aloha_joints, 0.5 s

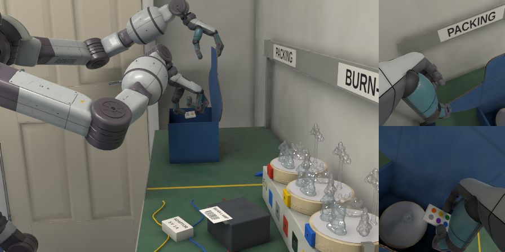R joints 91 5 -66 92 27 -100 68, 755 196 169, 0 0 -100, 100 -3 0, 20, tips 24 30 134, 26 84 135, 9 56 79. L joints 97 58 -41 77 77 -78 15, 848 500 368, 1 -26 -97, -100 0 -1, 46, tips 21 -25 153, 29 -91 154, 6 -91 154. Torso joints 444. Base. Camera 699 -1382 538, 3 97 -25, 100 -4 -2
[1.690, 1.019, -0.710, 1.340, 1.342, -1.367, 0.265, 0.39, 0.021, -0.025, 0.153, 0.029, -0.091, 0.154, 0.006, -0.091, 0.154, 1.589, 0.088, -1.145, 1.604, 0.468, -1.737, 1.193, 0.17, 0.024, 0.030, 0.134, 0.026, 0.084, 0.135, 0.009, 0.056, 0.079, 0.444, 0.000, 0.000, 0.000]

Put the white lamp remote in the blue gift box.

[1.690, 1.019, -0.710, 1.340, 1.343, -1.367, 0.265, 0.39, 0.022, -0.024, 0.153, 0.029, -0.090, 0.154, 0.006, -0.091, 0.154, 1.501, 0.096, -1.215, 1.540, 0.390, -1.631, 1.249, 0.04, 0.025, 0.035, 0.132, 0.027, 0.078, 0.133, 0.009, 0.055, 0.079, 0.444, 0.000, 0.000, 0.000]
